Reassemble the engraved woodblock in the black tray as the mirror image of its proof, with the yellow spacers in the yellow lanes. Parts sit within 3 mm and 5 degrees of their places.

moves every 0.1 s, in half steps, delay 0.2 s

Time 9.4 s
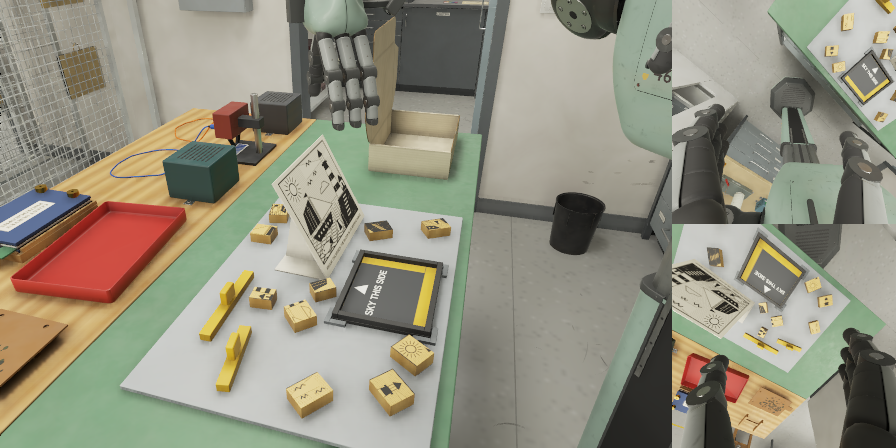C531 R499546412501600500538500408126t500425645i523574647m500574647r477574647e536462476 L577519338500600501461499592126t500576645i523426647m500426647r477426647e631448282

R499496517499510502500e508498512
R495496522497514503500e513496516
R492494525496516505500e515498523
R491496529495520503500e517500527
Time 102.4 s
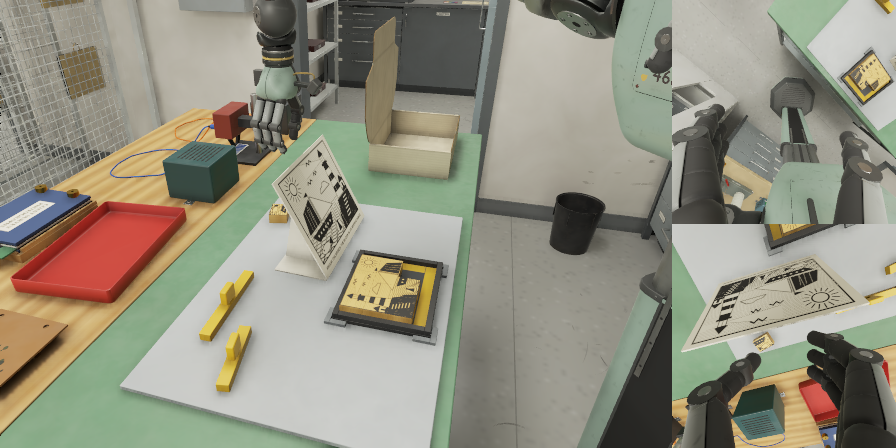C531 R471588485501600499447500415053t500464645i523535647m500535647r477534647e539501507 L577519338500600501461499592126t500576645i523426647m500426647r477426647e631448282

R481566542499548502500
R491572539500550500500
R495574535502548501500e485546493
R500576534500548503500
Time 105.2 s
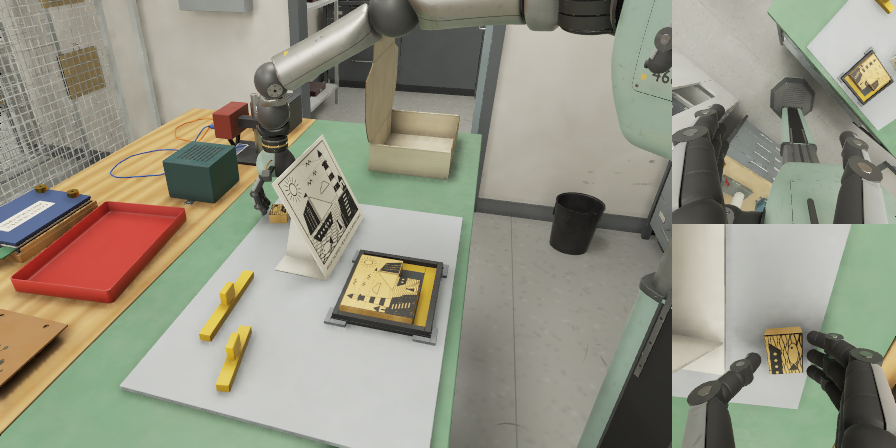C531 R465640508500600500400500506052t500464645i523534647m500534647r477533647e529528496 L577519338500600501461499592126t500576645i523426647m500426647r477426647e631448282

Rt500505500i500495500m500495500
R503498500t500504499i500498499m500498499r500497499
Rt500512497i500494499m500495499r500494498
R504494498t500519494i500491498m500491498r500490497
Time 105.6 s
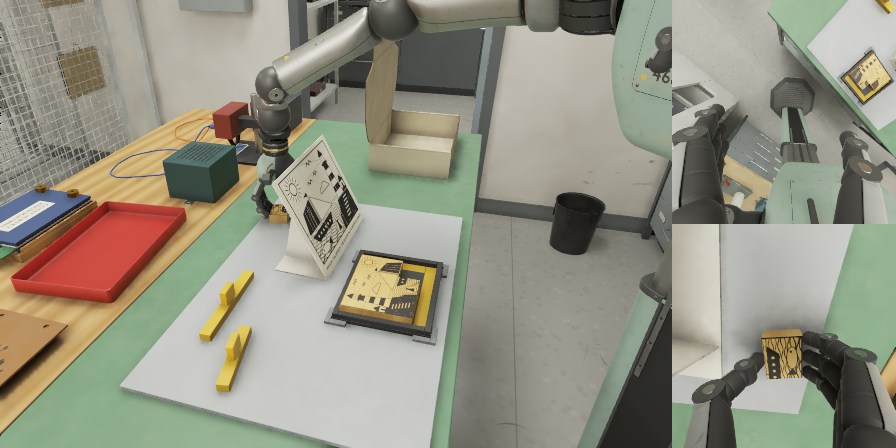C531 R465642508500600500400500506041t500469645i523529647m500528647r477528647e529529496 L577519338500600501461499592126t500576645i523426647m500426647r477426647e631448282

R504480498
R503464500t500517495i500490498m500491498r500490498
R502460510500494500500t500515496i500491498
R503462521500486500500m500492498r500491498
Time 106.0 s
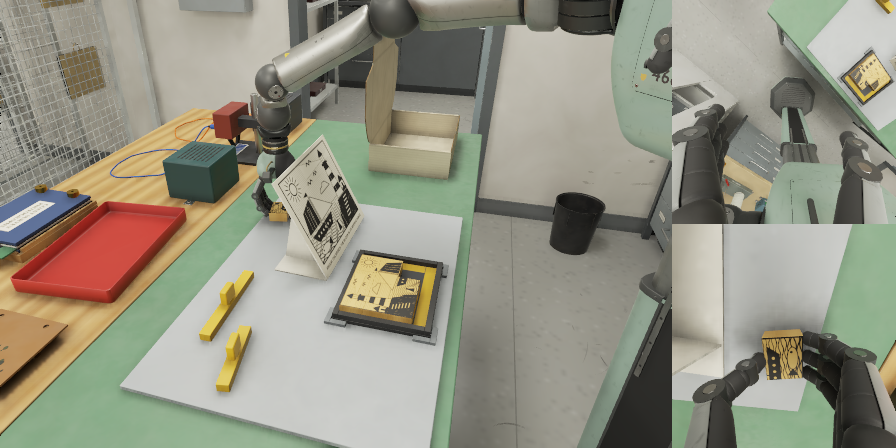C531 R465639508500600500400500506039t500471644i523528646m500528646r477527646e529528497 L577519338500600501461499592126t500576645i523426647m500426647r477426647e631448282

R504450539502474501500t500514496i500492498
R507436558502462501500
R518432569500458500500t500513496m500493498r500492498
R529434575500456500500t500513497m500493499
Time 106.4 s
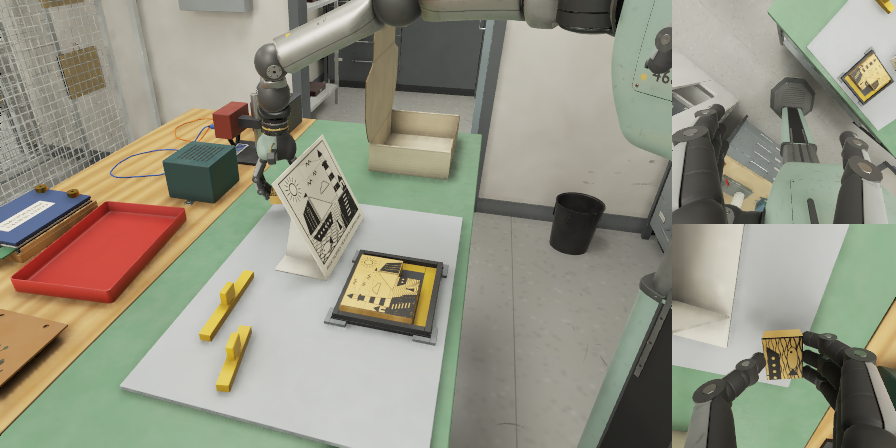C531 R465629515499600500400499491039t500471644i523528646m500527646r477527647e531523500 L577519338500600501461499592126t500576645i523426647m500426647r477426647e631448282

R541444576501454498500
R554452576501454498500
R566462570500454500500i500493499
R580472561500452500500
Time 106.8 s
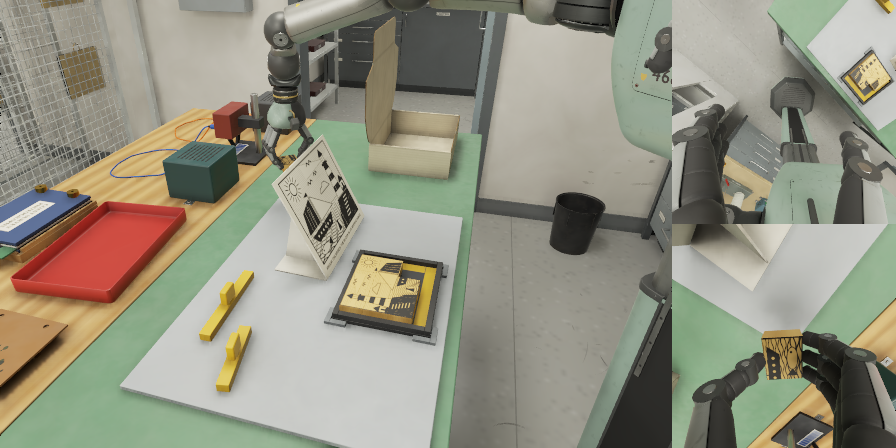C531 R471617532500600500409500458039t500471645i523528646m500527646r477527647e536517506 L577519339500600501461499592126t500576645i523426647m500426647r477426647e631448282

R588482544500452500500
R594488528502452501500
R596494504502450501500
R595500482501448498500e601518541
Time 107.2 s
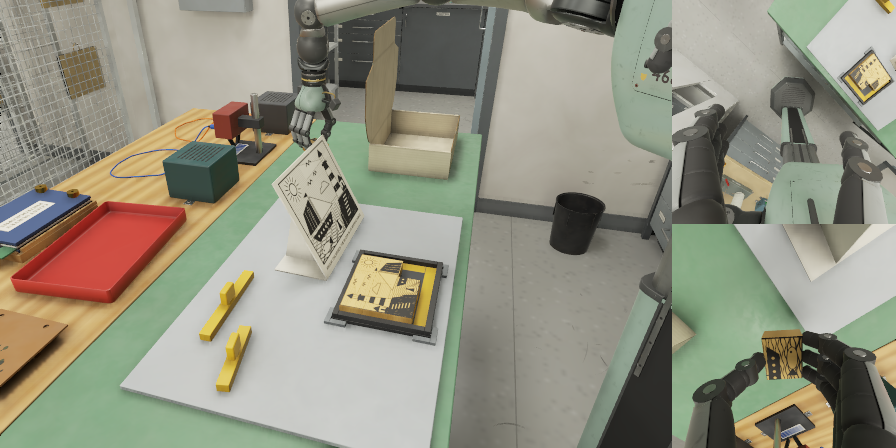C531 R488612544500600499430499429039t500471645i523528647m500527647r477527647e552516519 L577519339500600501461499592126t500576645i523426647m500426647r477426647e631448282

R586502465501450498500e584492530
R583502449501448498500t500512497m500494498r500493498e582478523
R573500433500450500500e567472516 Le496500502
R565502424500452500500e552464509 Le496498502
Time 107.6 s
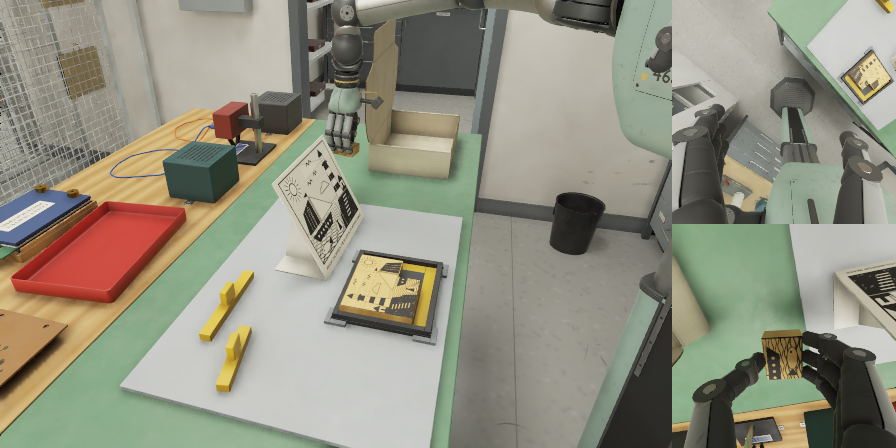C531 R506612541500600500458500409039t500471645i523528647m500527647r477527647e575520529 L577519339500600501461499592126t500576645i523426647m500426647r477426647e631448282

R559504416498452499500m500494499r500493499e539468506
R554506410498454499500e530478504
R547506409497454500500e520492501
R544506406498454499500
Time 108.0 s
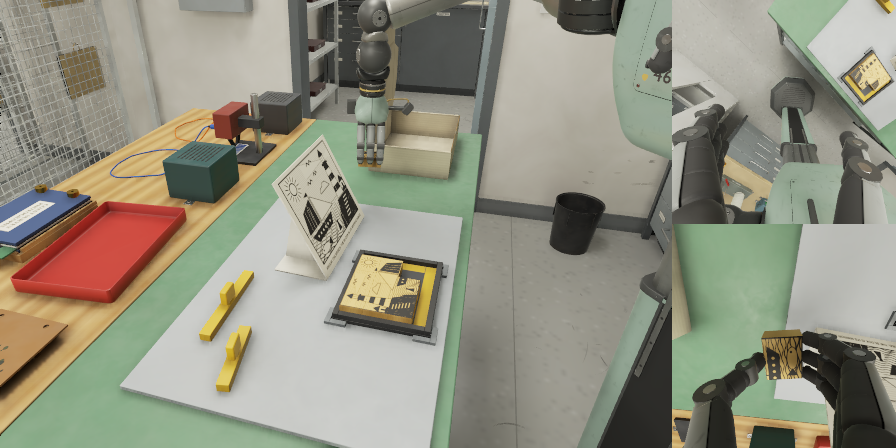C531 R521613525500600501494501400039t500471645i523528647m500527646r477527646e588513531 L577519338500600501461499592126t500576645i523426647m500426647r477426647e631448282

R539506405500454500500
R535508401500454500500
R533510400498454499500
R530510400498456499500e461512497
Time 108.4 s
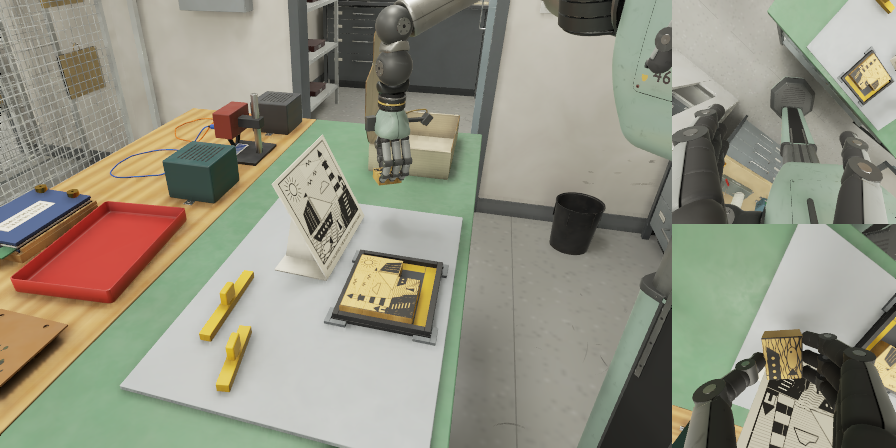C531 R531615502500600500534500406039t500471645i523528647m500527646r477527647e590511531 L577519338500600501461499592126t500576645i523426647m500426647r477426647e631448282

R527512401500456500500e451516493
R525514401499454502500e436518489
R523518403498454499500
R520520400498456499500
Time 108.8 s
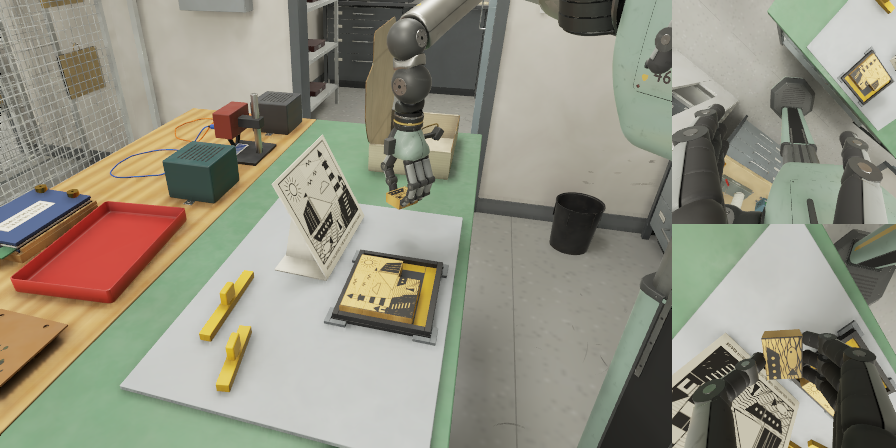C531 R536618483500600500560500420039t500471645i523528647m500527646r477527647e581513530 L577519338500600501461499592126t500576645i523426647m500426647r477426647e631448282

R520526400500456500500
R519530402500456500500
R517534407500458500500
R515536416500462500500
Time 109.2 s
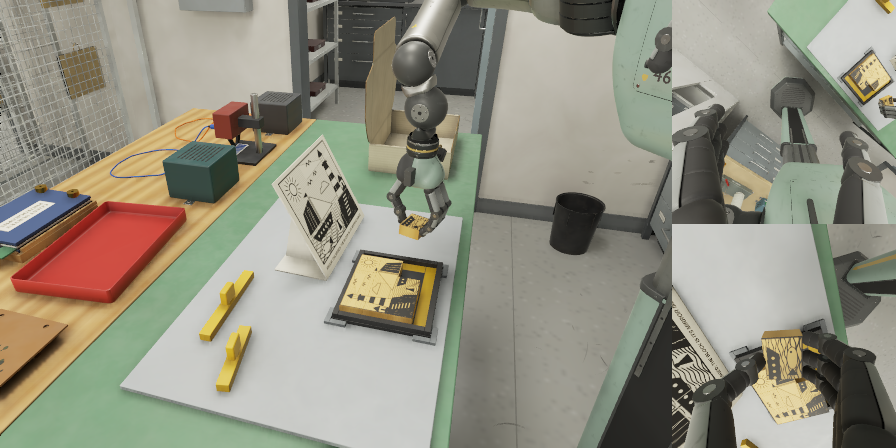C531 R541623461501600500584500446039t500471645i523528647m500527646r477527647e561519524 L577519338500600501461499592126t500576645i523426647m500426647r477426647e631448282

R511528439499472502500
R508518462499484502500
R506508484500492500500
Re489496491
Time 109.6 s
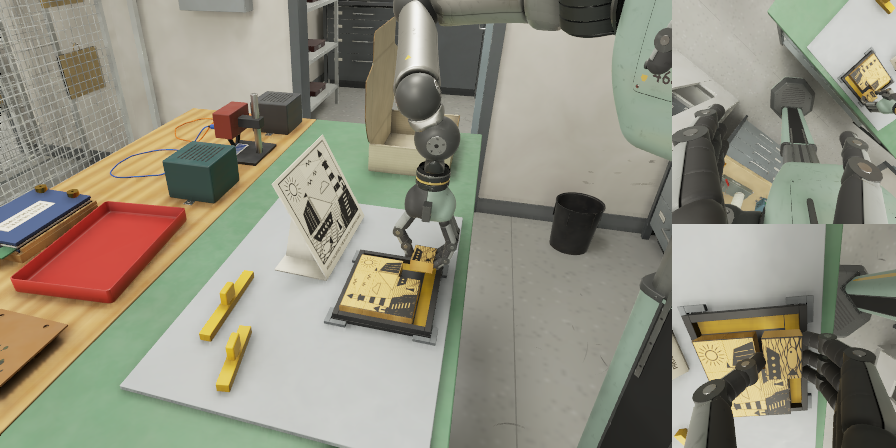C531 R543631444501600500596499471039t500471645i523528647m500527646r477527647e542527510 L577519338500600501461499592126t500576645i523426647m500426647r477426647e631448282

hold
hold
R498500499500502497500
R496506499501502496500
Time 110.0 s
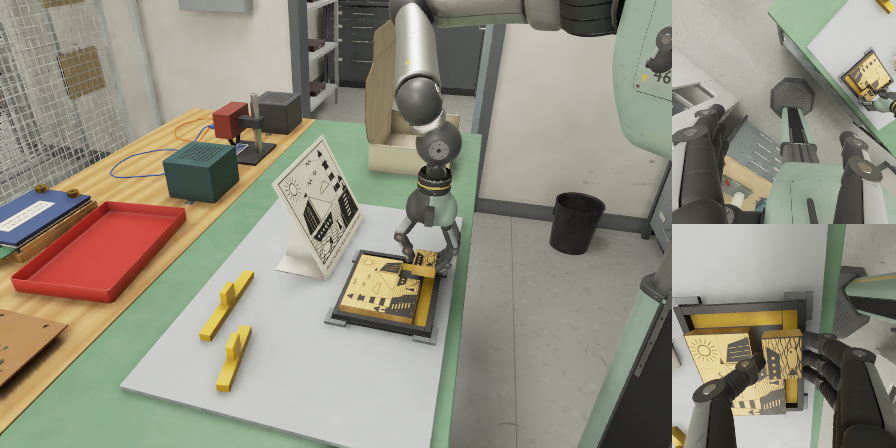C531 R544632442501600500597499475039t500471645i523528647m500527646r477527647e539528508 L577519338500600501461499592126t500576645i523426647m500426647r477426647e631448282

R497516500
R500526500t500509498i500495499m500496499r500495499
R501528496t500503500i500498500m500499500r500498500
R501524493t500499500i500501500m500501500r500501500
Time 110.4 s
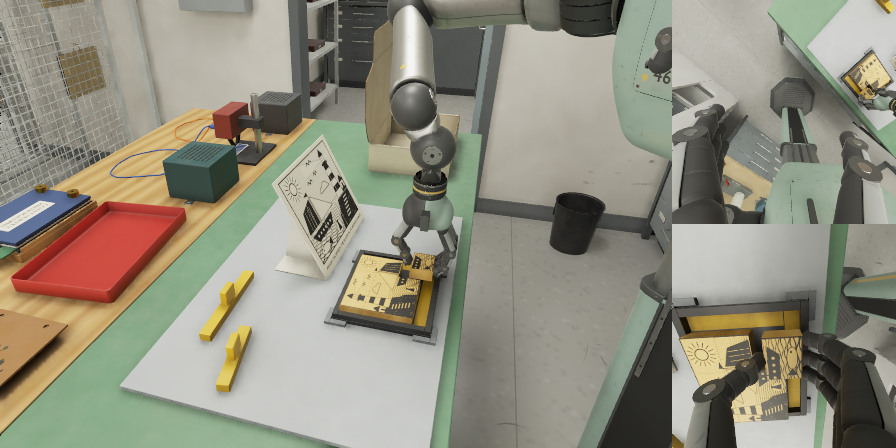C531 R543634442503600501597498474039t500471645i523528647m500527646r477527647e538529507 L577519338500600501461499592126t500576645i523426647m500426647r477426647e631448282

R501514496
R503506497t500501500
R503500497500500500500t500501500
Rt500499500i500502500m500502500r500502500
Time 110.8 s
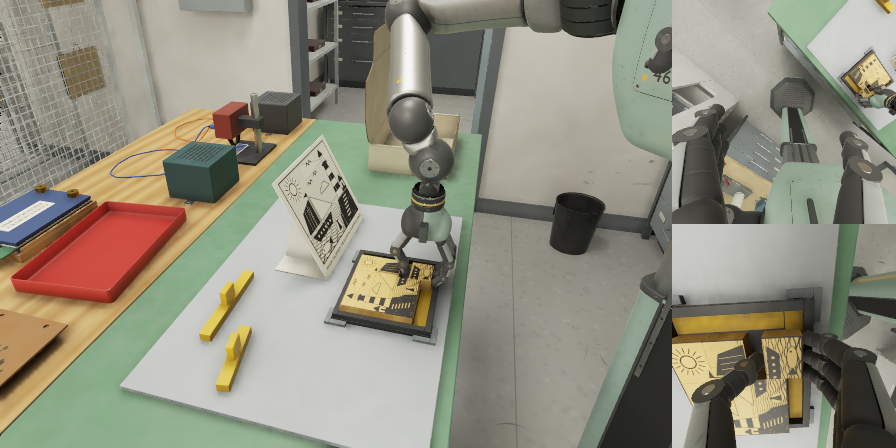C531 R542639441503600501597498474042t500469645i523529647m500529647r477528647e537531505 L577519338500600501461499592126t500576645i523426647m500426647r477426647e631448282

Rt500497499i500503500m500503500r500504500
Rr500504500
Rr500504500
R503498500500500503500t500497500
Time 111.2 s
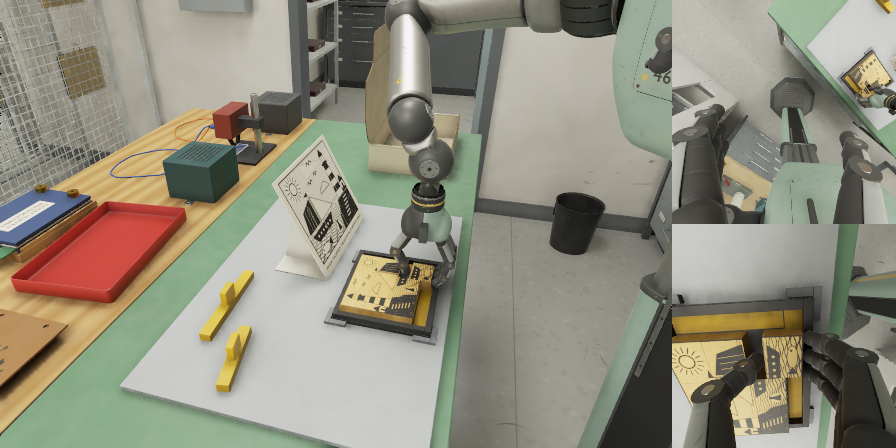C531 R542639441503600501597497474045t500468645i523531647m500530647r477529647e537531505 L577519338500600501461499592126t500576645i523426647m500426647r477426647e631448282

R506494499503502518500
R508490499508506535500r500500501
R510490498508504538500t500499500r500499500
R505492497507502532500t500501500
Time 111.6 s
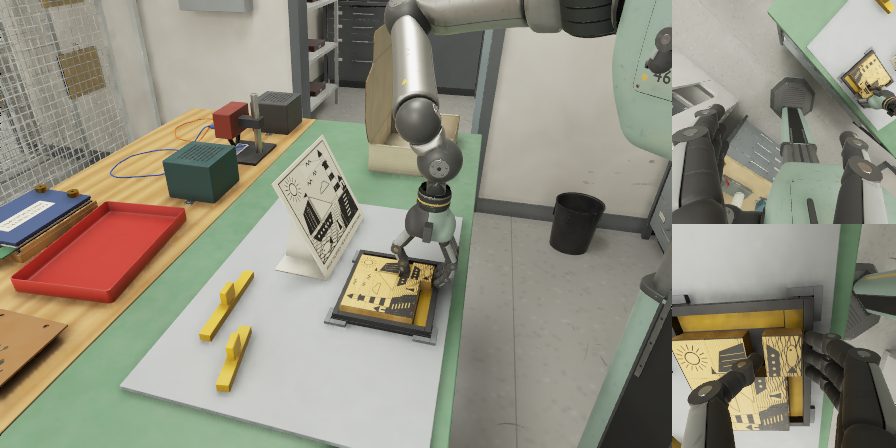C531 R543639441497600502596503473047t500467644i523532647m500531647r477532647e537532504 L577519338500600501461499592126t500576645i523426647m500426647r477426647e631448282

R493496499506500518500
R482498503
R476500507
R478500508
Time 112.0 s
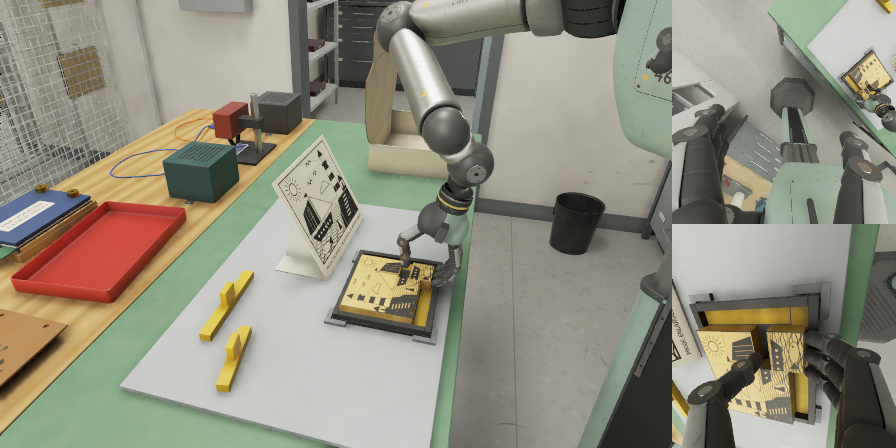C531 R542637440476597507593525473048t500466644i523532647m500532647r477531647e532537498 L577519338500600501461499592126t500576645i523426647m500426647r477426647e631448282

R485500506
R492500501499500502500r500501500
R497498497
Rm500499500
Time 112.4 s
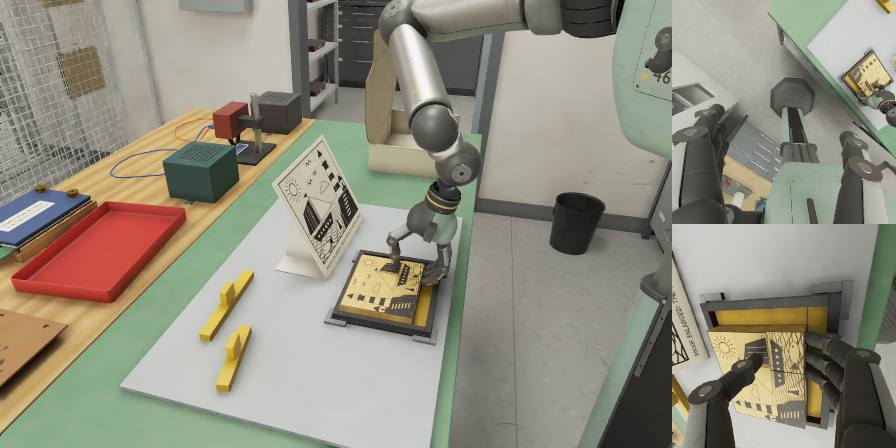C531 R537638442476597507593525473048t500467644i523532647m500532647r477532647e534535500 L577519338500600501461499592126t500576645i523426647m500426647r477426647e631448282

Ri500499500
Rr500499501
Rr500498500
Rm500498499
R507496498i500498500m500497500
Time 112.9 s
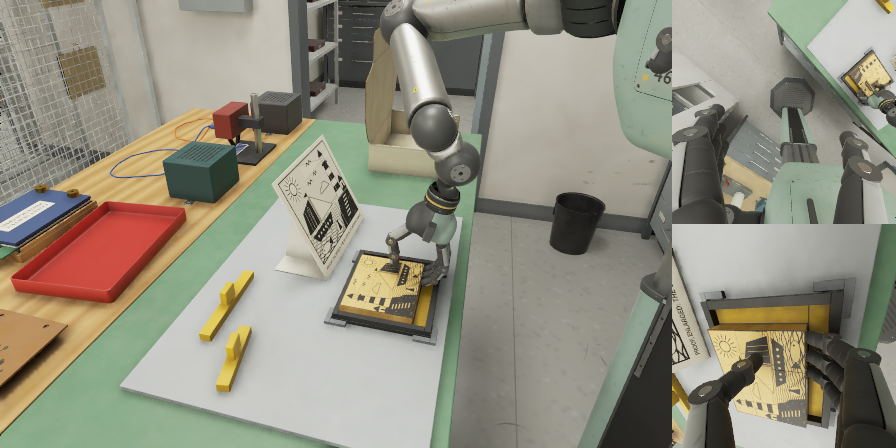C531 R537638441475597507593526473048t500467644i523533647m500533647r477533647e534535501 L577519338500600501461499592126t500576645i523426647m500426647r477426647e631448282

R513490497
R513476497m500498500
R508464496m500501500r500501500
R496468492501494498500i500500499r500501500
